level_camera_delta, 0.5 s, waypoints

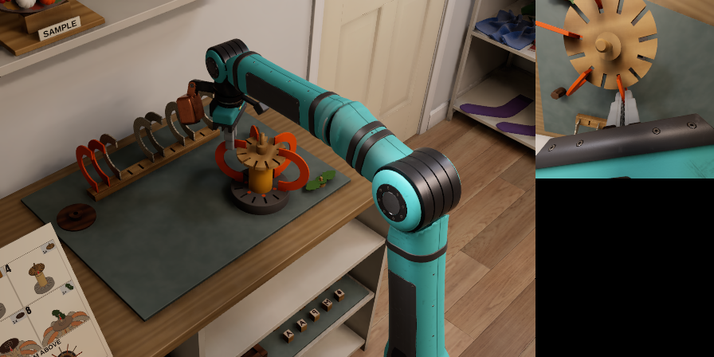R -56 1023 1309, 1 100 -1, -28 0 -96, 3. Base. Camera 1176, 2 65 76, 100 -3 0

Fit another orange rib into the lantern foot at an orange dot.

R498487501500500500515 B500500500
